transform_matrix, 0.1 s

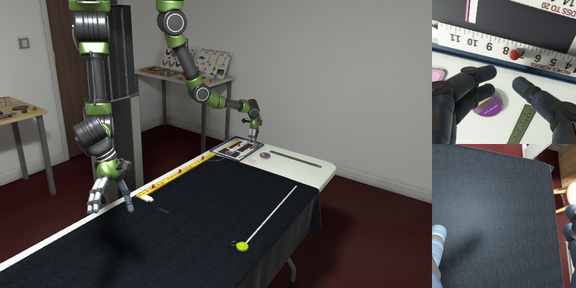R 520 -531 310, 47 -40 -79, 0 -89 46, 126, tips 0 -75 146, 12 74 147, -12 74 147. L 322 685 80, 2 -2 -100, -15 99 -2, 18, tips 0 18 146, 12 -17 147, -12 -17 147. Base. Camera 1257 -1072 903, -52 75 -40, 81 58 3
right matrix: 0.883 0.003 0.470 0.520 0.218 -0.889 -0.403 -0.531 0.416 0.458 -0.785 0.310; gripper: 0.126; thumb: 0.000 -0.075 0.146; index: 0.012 0.074 0.147; middle: -0.012 0.074 0.147
left matrix: -0.989 -0.150 0.018 0.322 -0.150 0.988 -0.022 0.685 -0.015 -0.024 -1.000 0.080; gripper: 0.018; thumb: 0.000 0.018 0.146; index: 0.012 -0.017 0.147; middle: -0.012 -0.017 0.147
base: 0.000 0.000 0.000

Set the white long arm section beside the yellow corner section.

right matrix: 0.883 0.003 0.470 0.520 0.217 -0.889 -0.402 -0.531 0.416 0.457 -0.786 0.310
left matrix: -0.987 -0.159 0.006 0.299 -0.159 0.987 -0.003 0.700 -0.005 -0.004 -1.000 0.071; thumb: 0.000 0.019 0.146
